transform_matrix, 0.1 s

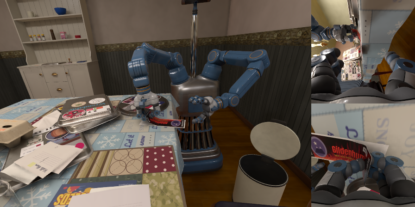R 593 -392 787, 3 14 -99, -25 -96 -14, 0, tips 0 -7 105, 15 12 106, -15 9 109. L 537 -163 764, 27 -96 -10, -2 9 -100, 89, tips 0 57 116, 15 -55 118, -15 -55 117. Camera 1192 -394 1092, -92 5 -38, 8 99 -6
right matrix: 0.969 -0.245 0.029 0.593 -0.247 -0.959 0.140 -0.392 -0.007 -0.143 -0.990 0.787; gripper: 0.000; thumb: 0.000 -0.007 0.105; index: 0.015 0.012 0.106; middle: -0.015 0.009 0.109
left matrix: -0.962 -0.022 0.271 0.537 -0.272 0.093 -0.958 -0.163 -0.004 -0.995 -0.095 0.764; gripper: 0.089; thumb: 0.000 0.057 0.116; index: 0.015 -0.055 0.118; middle: -0.015 -0.055 0.117

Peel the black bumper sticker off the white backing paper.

right matrix: 0.919 -0.392 0.051 0.593 -0.395 -0.910 0.121 -0.387 -0.001 -0.132 -0.991 0.788; thumb: 0.000 0.000 0.099; index: 0.015 0.006 0.102; middle: -0.015 0.001 0.103
left matrix: -0.965 -0.041 0.260 0.537 -0.263 0.170 -0.950 -0.160 -0.005 -0.985 -0.175 0.763; gripper: 0.090; index: 0.015 -0.056 0.118
